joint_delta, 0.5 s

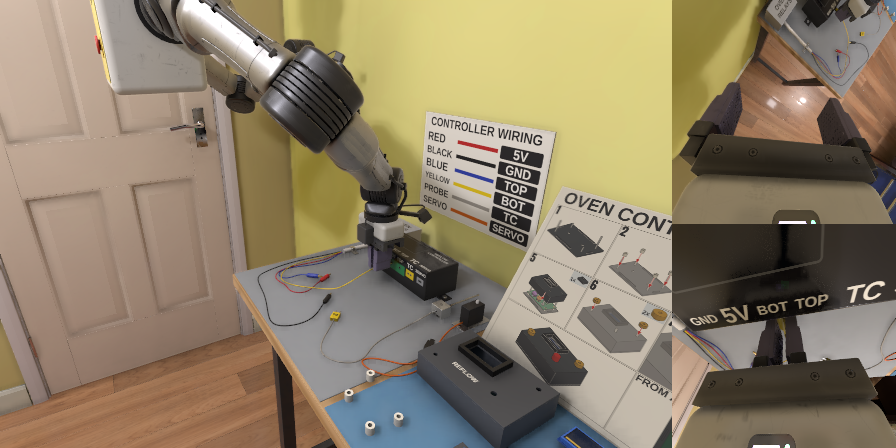R joints 24 69 -67 104 57 -59 40, 340 -421 49, 0 0 -100, 0 -100 0, 8. L joints 50 27 -58 121 -117 79 19, 425 -11 326, 11 -59 -80, -87 -45 21, 94. Torso joints 572. Base. Camera -116 -1053 460, 45 81 -38, 87 -49 -1

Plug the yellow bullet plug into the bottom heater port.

R509492506490501499494492 L501500501498501500498500 B500500500
